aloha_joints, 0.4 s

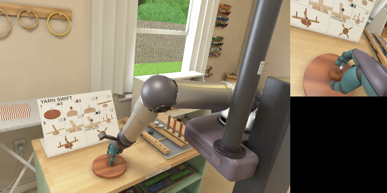R joints -93 83 -41 99 -19 -4 123, 395 375 833, 5 20 -98, 98 -19 1, 46, tips 16 16 124, 24 77 125, 6 77 125, -10 40 62, -22 39 56. Torso joints 840. Camera -418 611 1479, 85 -40 -35, -40 -91 9
[-1.621, 1.451, -0.714, 1.720, -0.334, -0.077, 2.139, 0.48, 0.016, 0.016, 0.124, 0.024, 0.077, 0.125, 0.006, 0.077, 0.125, -0.010, 0.040, 0.062, -0.022, 0.039, 0.056, 0.840]

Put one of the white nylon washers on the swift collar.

[-1.610, 1.262, -0.719, 1.818, -0.386, -0.034, 2.060, 0.47, 0.015, 0.017, 0.124, 0.024, 0.077, 0.125, 0.006, 0.077, 0.125, -0.010, 0.040, 0.065, -0.021, 0.039, 0.059, 0.840]
